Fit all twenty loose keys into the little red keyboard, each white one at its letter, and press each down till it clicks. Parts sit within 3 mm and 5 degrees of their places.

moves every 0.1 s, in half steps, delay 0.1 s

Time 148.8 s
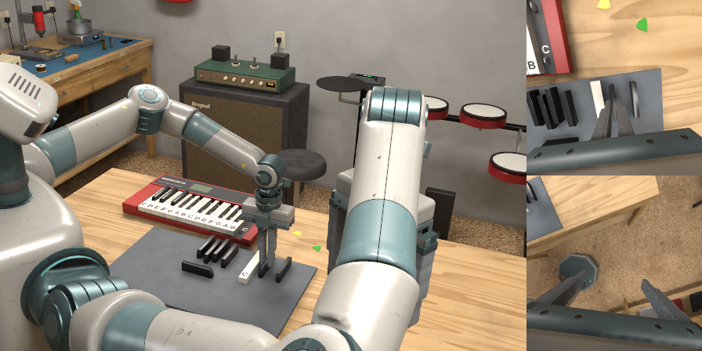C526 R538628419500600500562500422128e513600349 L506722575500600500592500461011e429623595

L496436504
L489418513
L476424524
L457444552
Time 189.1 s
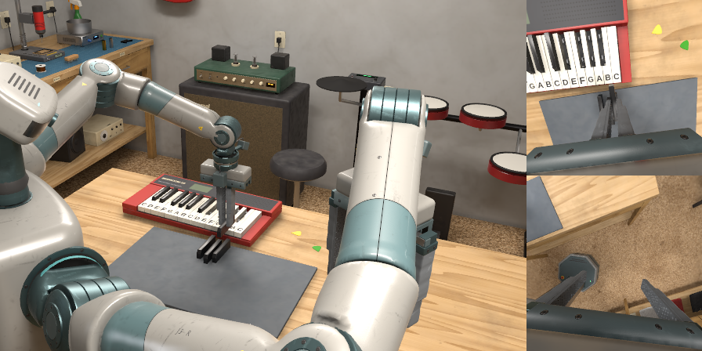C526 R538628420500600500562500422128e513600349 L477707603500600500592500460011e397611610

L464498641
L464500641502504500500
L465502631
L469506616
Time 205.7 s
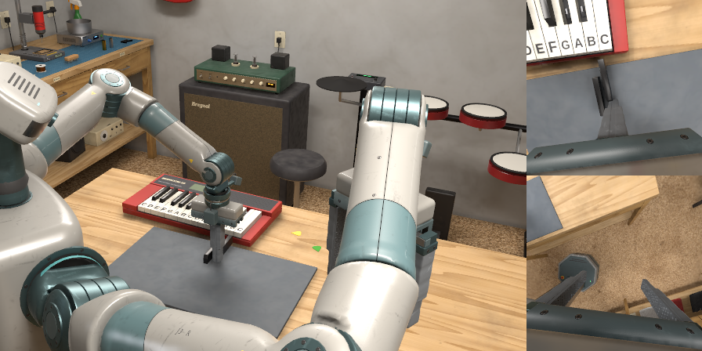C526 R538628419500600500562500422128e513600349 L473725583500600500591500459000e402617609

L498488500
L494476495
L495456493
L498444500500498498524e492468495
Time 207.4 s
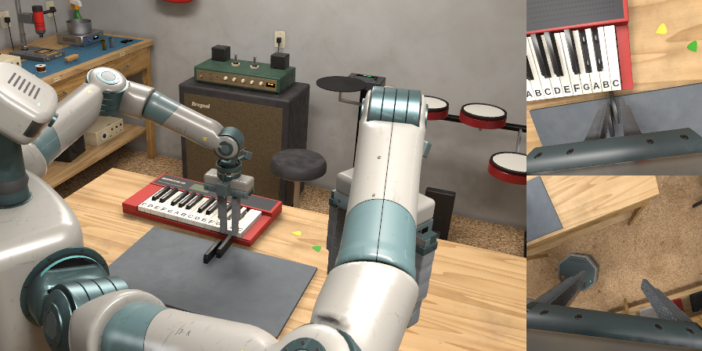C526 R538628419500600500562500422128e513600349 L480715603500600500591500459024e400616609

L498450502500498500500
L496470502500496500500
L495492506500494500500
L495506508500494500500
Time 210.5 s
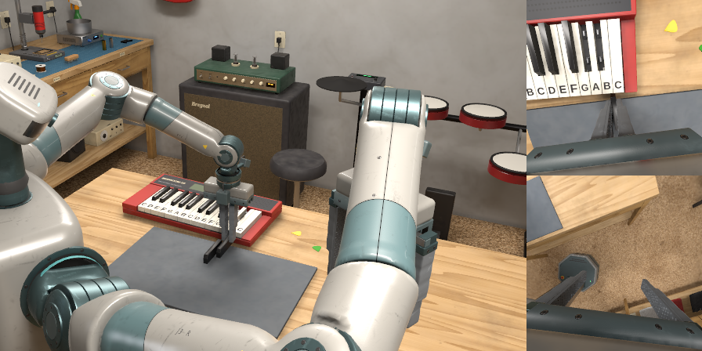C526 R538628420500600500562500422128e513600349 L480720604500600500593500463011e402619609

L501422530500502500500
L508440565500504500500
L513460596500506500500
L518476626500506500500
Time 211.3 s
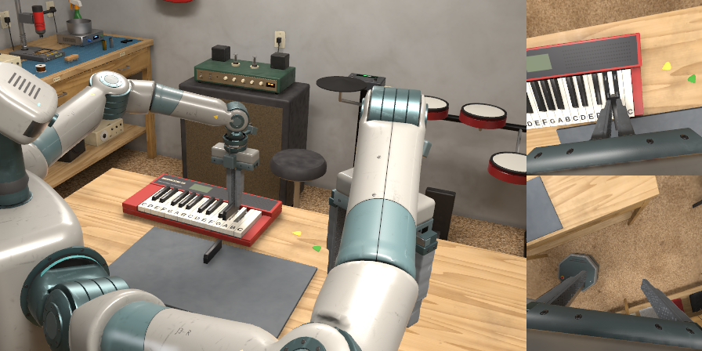C526 R538628420500600500562500422128e513600349 L484707631500600499591500459011e402619609

L508518569
L504518541
L500518520
L499510506
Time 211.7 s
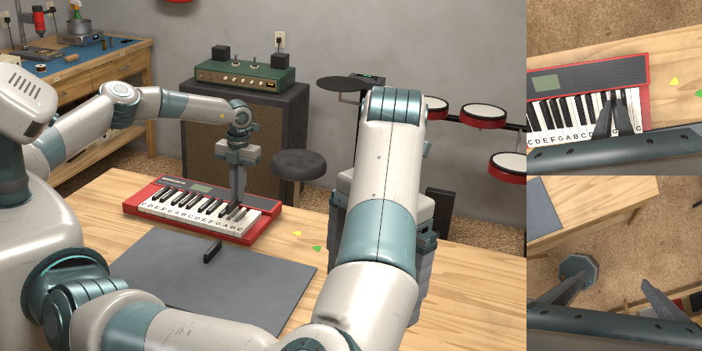C526 R538628420500600500562500422128e513600349 L485710642500600500591500458011e408625608

hold
hold
hold
L498508500
L498518500
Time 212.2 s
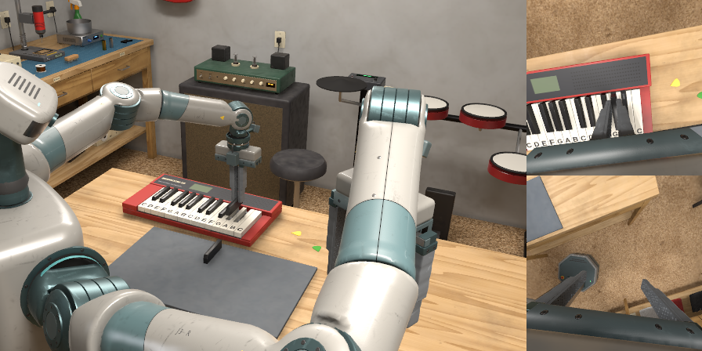C526 R538628419500600500562500422128e513600349 L485711642500600500591500458011e408625608

L498524500
L498524500
L496522500
L496520500
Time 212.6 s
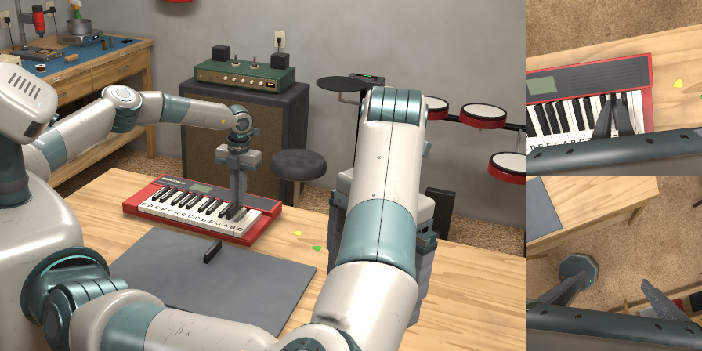C526 R538628420500600500562500422128e513600349 L485714642500600500591500458011e409627608

L496516500
L498510500
L498504500
hold
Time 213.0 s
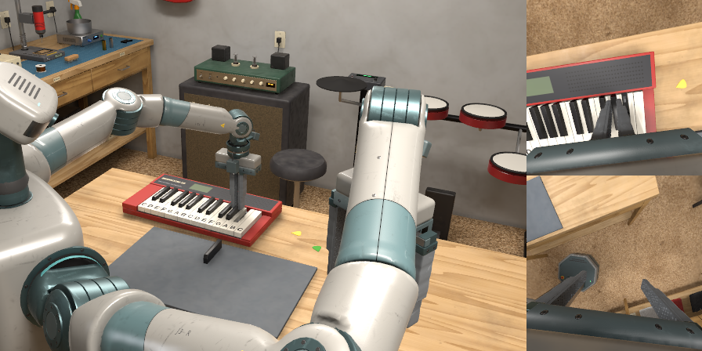C526 R538628420500600500562500422128e513600349 L485717642500600500591500458011e409629608

hold
L496500500500500500510
L496500500500500500505
L496496500
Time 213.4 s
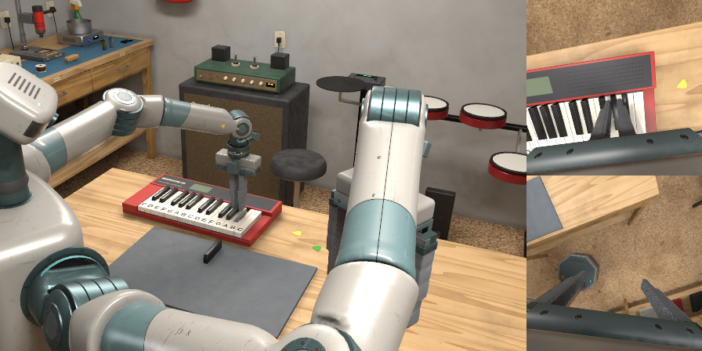C526 R538628419500600500562500422128e513600349 L485717642500600500591500458021e409629608

L496486500e508494497
L496474498e508486497
L491476487e498478500
L486486477e487484505
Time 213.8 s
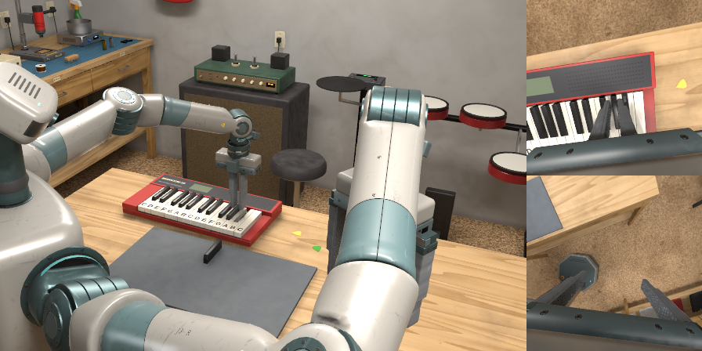C526 R538628420500600500562500422128e513600349 L485716642500600500591500458016e409628608

L486494477
hold
hold
L496498498500500500484
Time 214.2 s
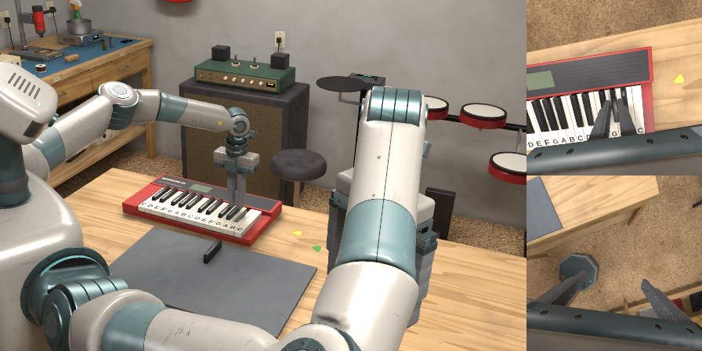C526 R538628419500600500562500422128e513600349 L484714639500600500591500458016e406625608

hold
L496498500
hold
L496500500
L498510500
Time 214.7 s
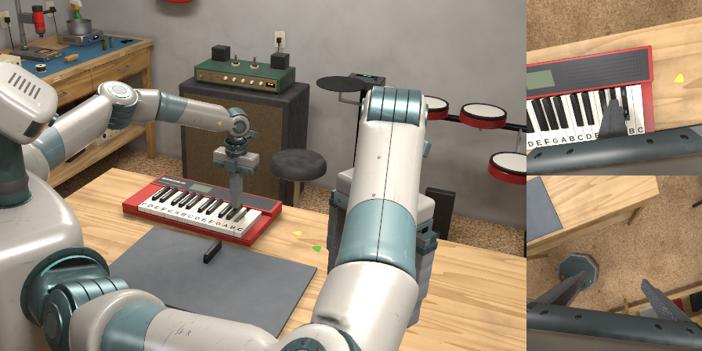C526 R538628419500600500562500422128e513600349 L484714639500600500591500458000e406625609

L498522500
L498528500
L498528500
hold
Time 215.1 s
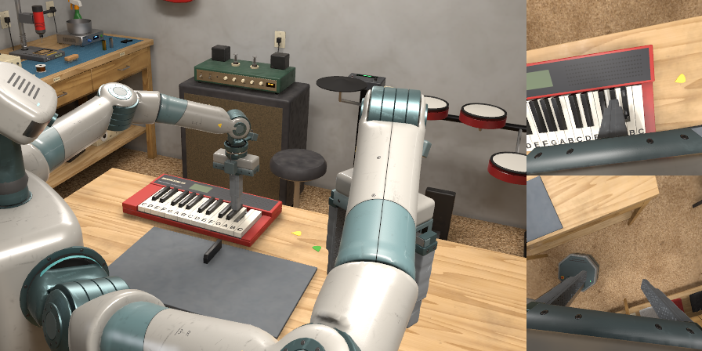C526 R538628419500600500562500422128e513600349 L484716639500600500591500458000e407626609

hold
hold
hold
hold
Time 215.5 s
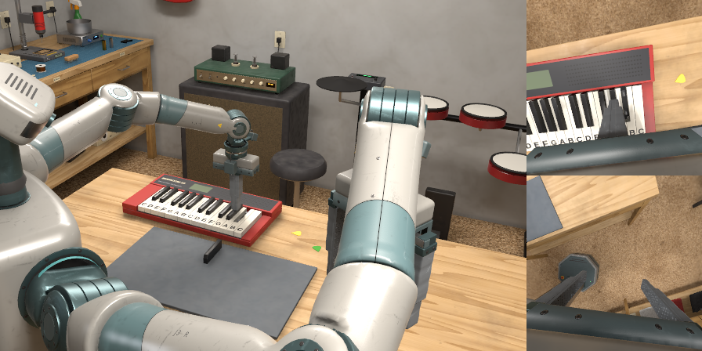C526 R538628419500600500562500422128e513600349 L484716639500600500591500458000e407627608

L496528500
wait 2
L496508500
L496490500
L498474500
L496460498500500500524
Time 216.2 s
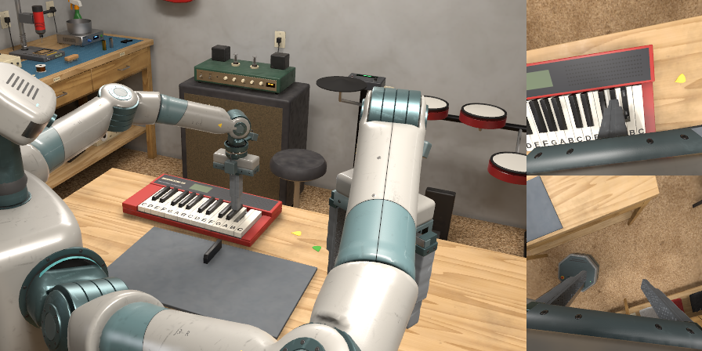C526 R538628420500600500562500422128e513600349 L484716639500600500591500458000e407627608

L491458485
L485472466
L478488438500498498500
L469498409
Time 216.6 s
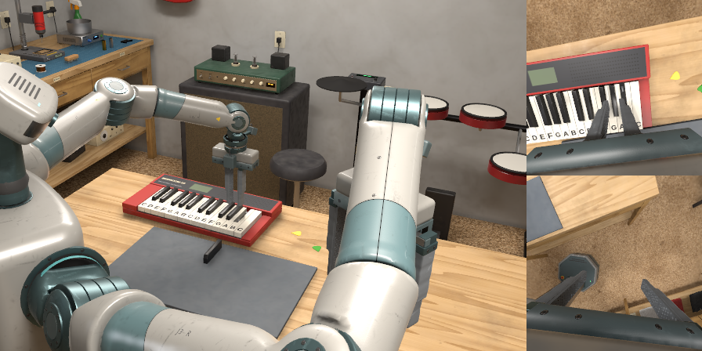C526 R538628419500600500562500422128e513600349 L483710636500600500591500458024e405623609

L461500384498496500500e455460510
L454498367498496500500e461456506
L451498357e468460503
L452498355498496500500
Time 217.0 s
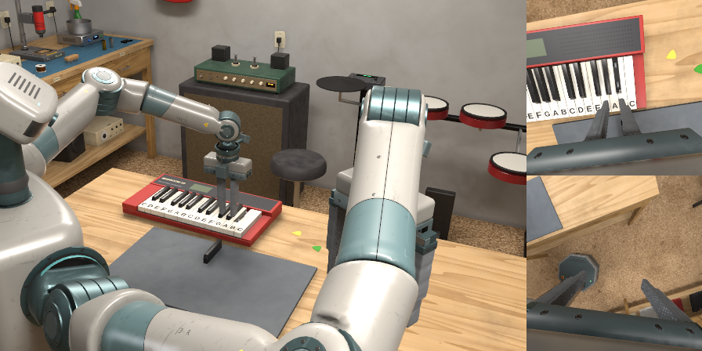C526 R538628420500600500562500422128e513600349 L478711619501600501591500459024e397617611

L455502365
L459506382498496502500
L467514408
L476522433
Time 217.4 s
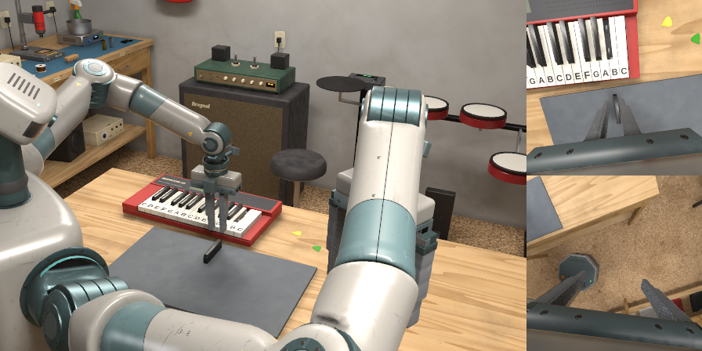C526 R538628419500600500562500422128e513600349 L471711598501600501592500461024e393612611

L486524460
L492522481
L495514493
hold
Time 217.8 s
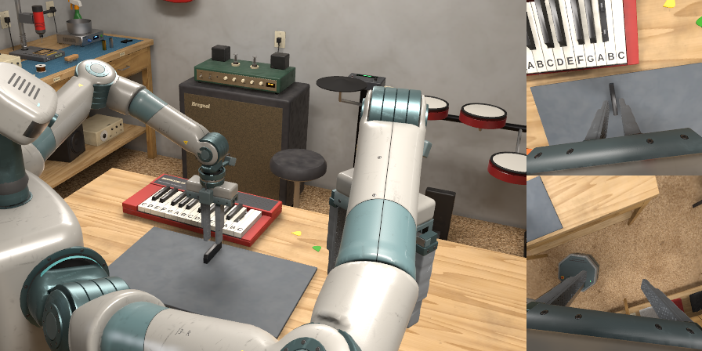C526 R538628419500600500562500422128e513600349 L470715591500600500592500462024e394612611

hold
hold
L496508500
L496520500
L496528502
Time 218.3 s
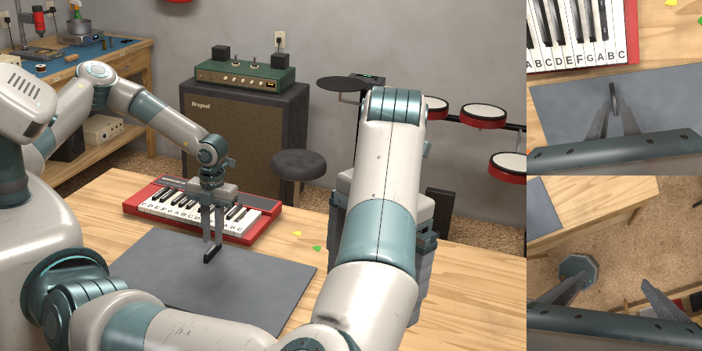C526 R538628419500600500562500422128e513600349 L469716591500600500592500462024e394613611

L496530502
L498524500
L498518500
L498510500
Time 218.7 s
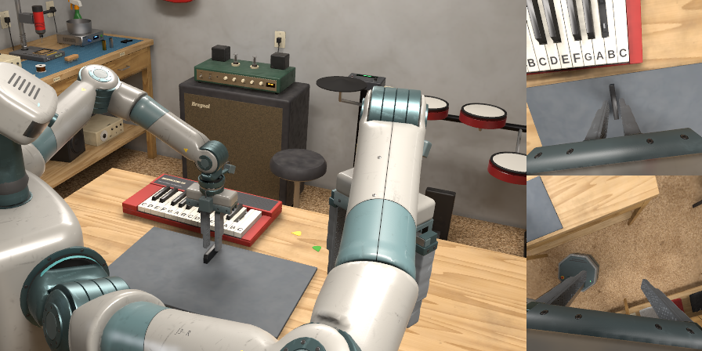C526 R538628420500600500562500422128e513600349 L469720591500600500592500462024e395615611

L496506500
hold
hold
hold
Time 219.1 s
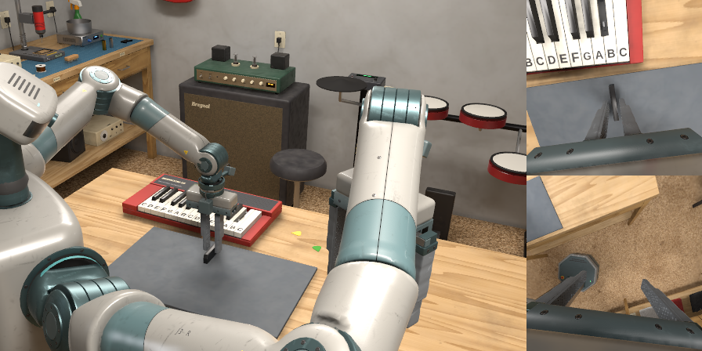C526 R538628419500600500562500422128e513600349 L469722591500600500592500461024e395616611

L498500500500500500476
hold
hold
hold
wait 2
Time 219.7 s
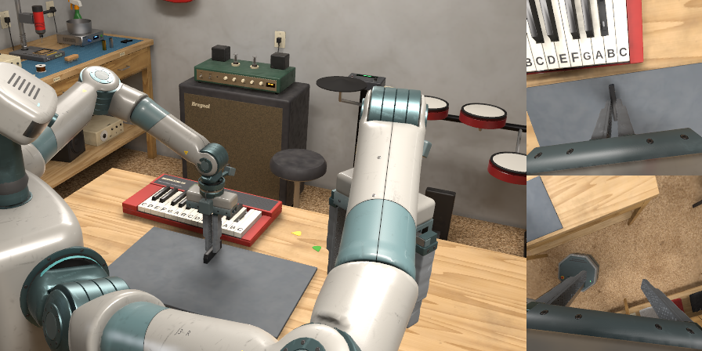C526 R538628419500600500562500422128e513600349 L469722591500600500592500462011e395616611

L498480500
L498460502
L503434512e490464495
L509422527
L523426554500502500500
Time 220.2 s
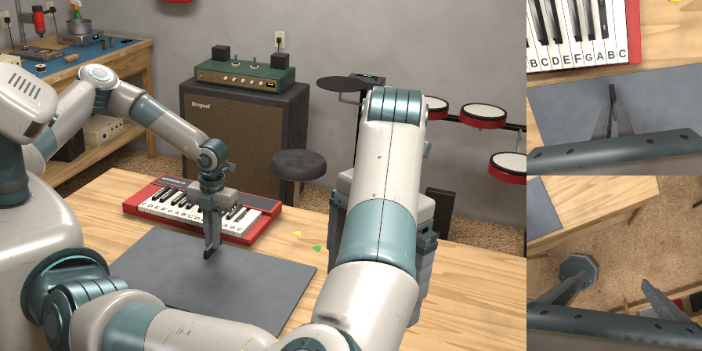C526 R538628420500600500562500422128e513600349 L469717591500600500592500461011e394614611

L537444580
L546466605500504500500
L555484620
L556494626502504498500
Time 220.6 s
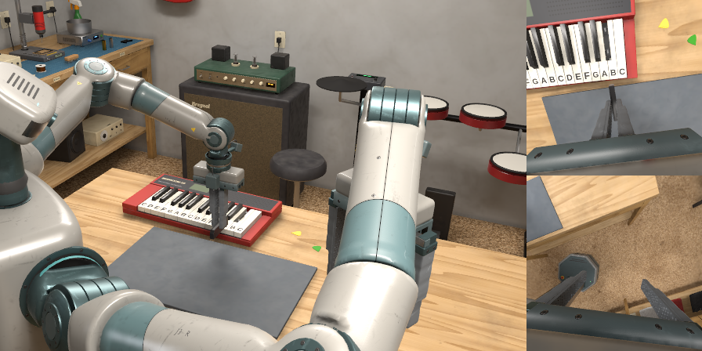C526 R538628419500600500562500422128e513600349 L474707602499600499592500460011e395611610

L556498626502504498500
L553502618
L546506605502504498500
L536512582
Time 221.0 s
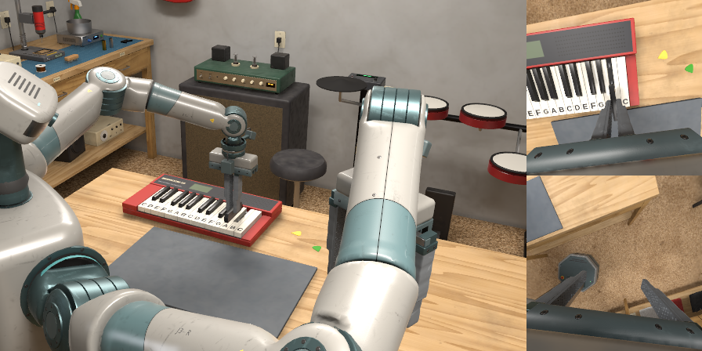C526 R538628420500600500562500422128e513600349 L483707622499600499591500459011e402617609

L525518557
L513520533
L504518516
hold
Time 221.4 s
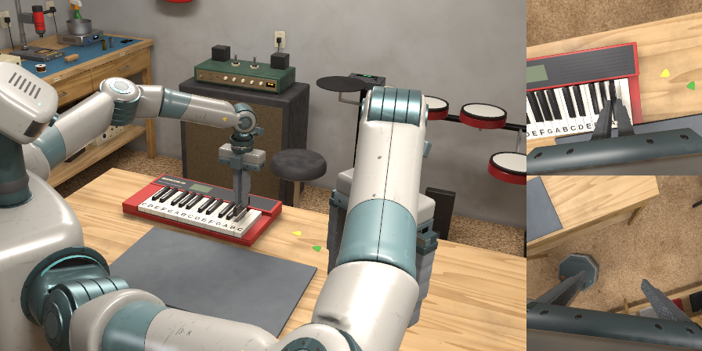C526 R538628420500600500562500422128e513600349 L488709633500600499590500457011e409623607

hold
L498500500
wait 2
L498508500
L498516500
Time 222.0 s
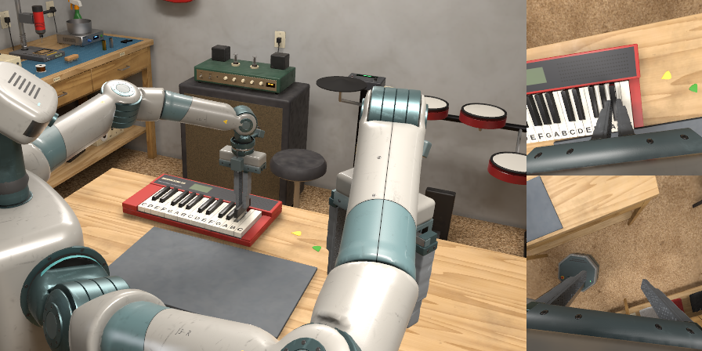C526 R538628419500600500562500422128e513600349 L488711634500600500590500457011e409624607

L498522500
L498524500
L498526500
L496526500
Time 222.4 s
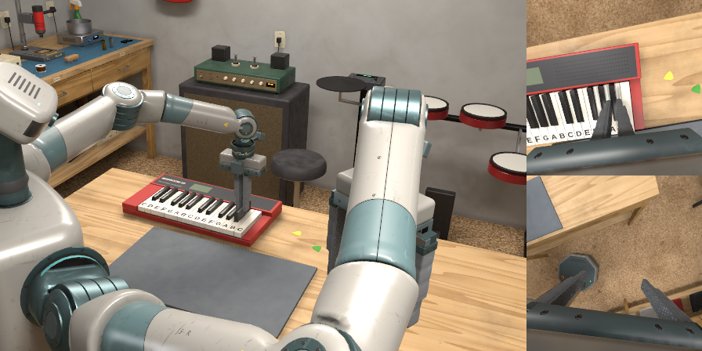C526 R538628420500600500562500422128e513600349 L489714634500600500590500457011e410625607

L498528500
L498528500
L498526500
L498526500e511512495
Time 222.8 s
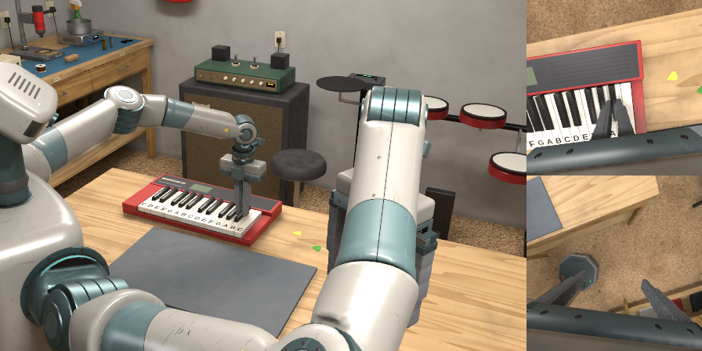C526 R538628419500600500562500422128e513600349 L488718634500600500590500457011e410628607

hold
L498524500
L498510500
L498496500
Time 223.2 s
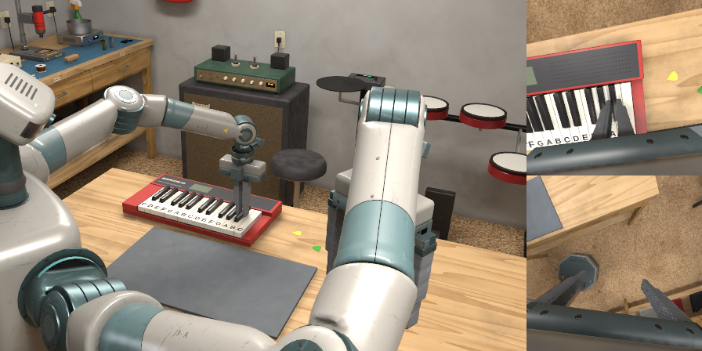C526 R538628419500600500563500422128e513600349 L488718634500600500590500457011e411628607

L498492500
hold
hold
hold
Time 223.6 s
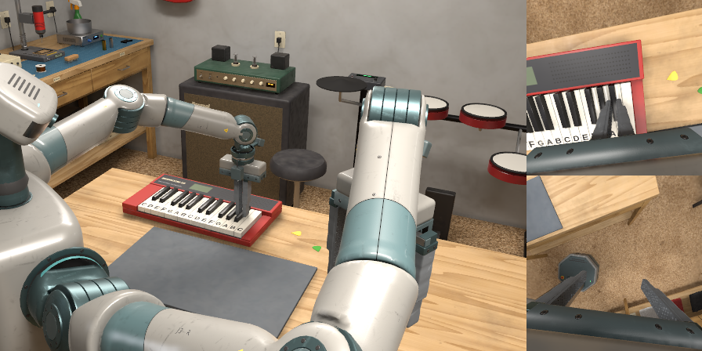C526 R538628420500600500562500422128e513600349 L488718634500600500590500457011e411627607

L498492500500500500510
L498492500500500500505
hold
hold
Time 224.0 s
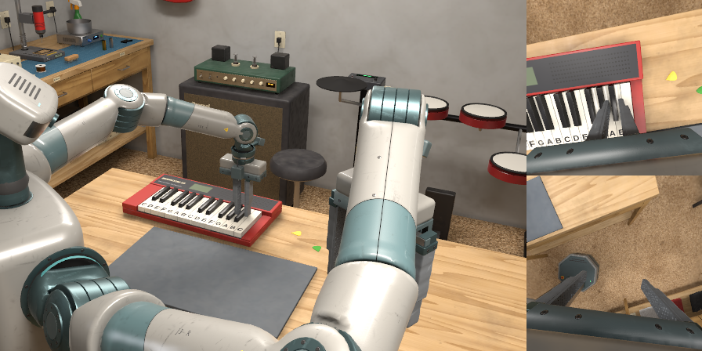C526 R538628419500600500562500422128e513600349 L489717634500600500590500457019e411626607

L498486500
L498464500
L496430498500500498540
L493396491500500498540
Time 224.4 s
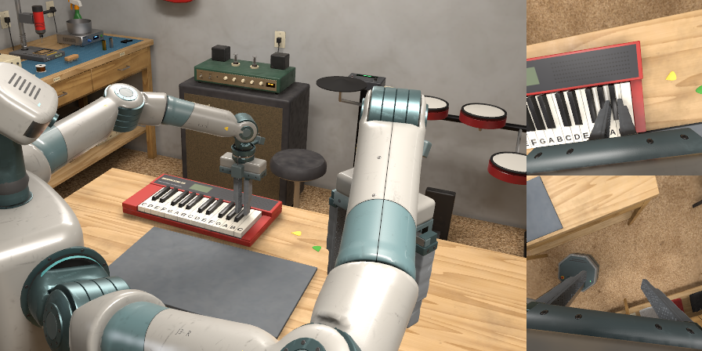C526 R538628420500600500562500422128e513601349 L489716634500600500590500457016e411625607

L486374481500500500540
L479366470500500500540
L472378459500500502540
L468398453498500500531
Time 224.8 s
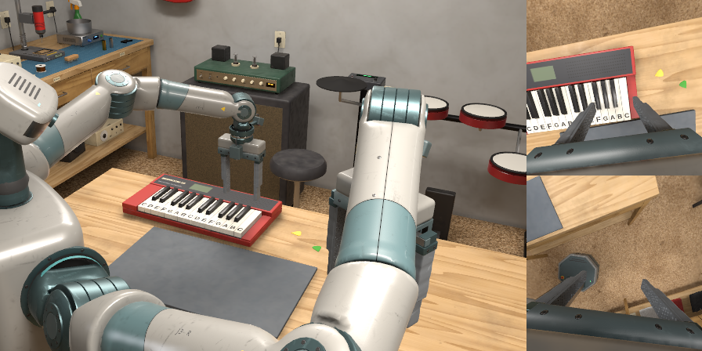C526 R538628419500600500562500422128e513600349 L487698632501600500590500457097e406616607

L470426457
L475452465
L484474478
L491488489500500502500
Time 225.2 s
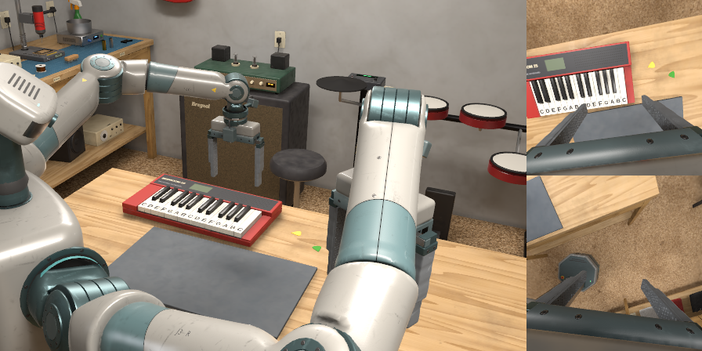C526 R538628419500600500562500422128e513600349 L483685625501600500590499457128e400607607

hold
L496498498
hold
hold
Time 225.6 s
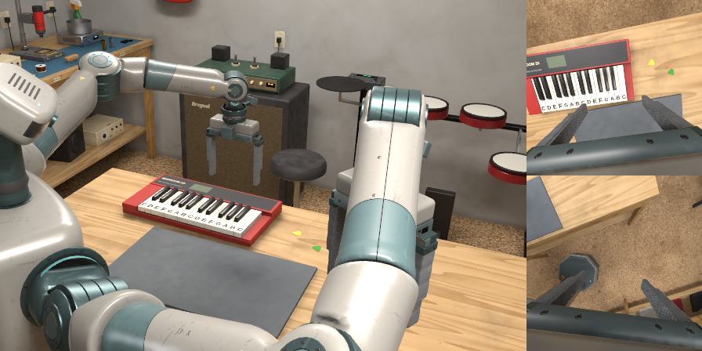C526 R538628420500600500562500422128e513600349 L483683623500600500590500457128e399606607

hold
hold
hold
hold
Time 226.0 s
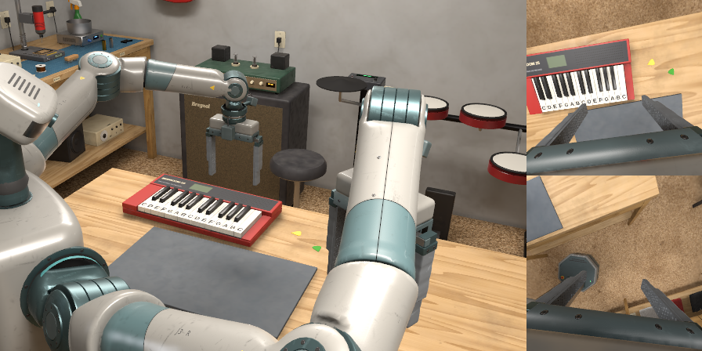C526 R538628419500600500562500422128e513600349 L483683623500600500590500457128e399606607

hold
hold
hold
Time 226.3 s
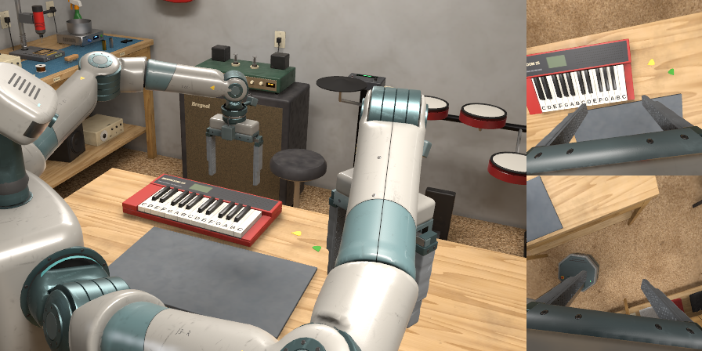C526 R538628420500600500562500422128e513600349 L483683623500600500590500457128e399606607

hold
hold
hold
hold
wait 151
done
